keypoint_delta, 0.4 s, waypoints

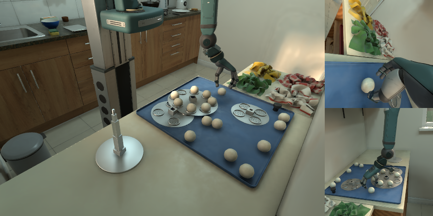R 324 436 813, -2 98 -21, 100 0 -9, 48, tips 15 15 125, 21 78 125, 4 79 125. Base. Camera 494, 2 59 81, 100 -3 0

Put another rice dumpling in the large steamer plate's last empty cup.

R500507502496501499505500498t500499500i500499500m500500500 B500500500
